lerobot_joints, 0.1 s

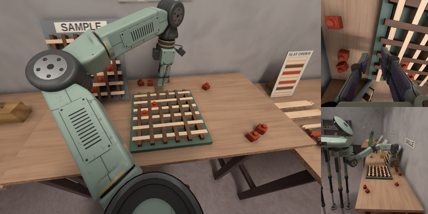R joints -39 114 77 92 67 107 23, 706 -71 91, -3 12 -99, -99 -17 1, 27. Torso joints 506. Base. Head -7 47. Camera 235 -10 415, 68 -8 -73, -12 -99 0
{"j1.pos": -39.4, "j2.pos": 113.6, "j3.pos": 77.4, "j4.pos": 92.5, "j5.pos": 67.5, "j6.pos": 107.2, "j7.pos": 22.7, "grip.pos": 23, "t1.pos": 505.8, "forward.pos": 0.0, "left.pos": 0.0, "turn_left.pos": 0.0, "pan.pos": -7.0, "tilt.pos": 46.9}

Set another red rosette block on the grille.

{"j1.pos": -32.5, "j2.pos": 111.9, "j3.pos": 80.0, "j4.pos": 80.4, "j5.pos": 71.1, "j6.pos": 105.3, "j7.pos": 28.4, "grip.pos": 23, "t1.pos": 505.8, "forward.pos": 0.0, "left.pos": 0.1, "turn_left.pos": 0.0, "pan.pos": -7.1, "tilt.pos": 46.9}
